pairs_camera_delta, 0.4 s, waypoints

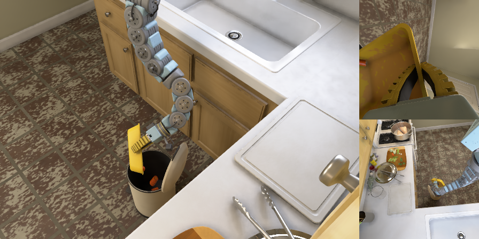R -187 126 1326, -81 58 9, -19 -11 -98, 1. Camera 1778, -1 -62 -78

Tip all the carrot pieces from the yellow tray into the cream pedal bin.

position x=+48 y=-15 z=-10 rotation rx=-2.9 ry=-12.2 rz=+1.0 grip=-1
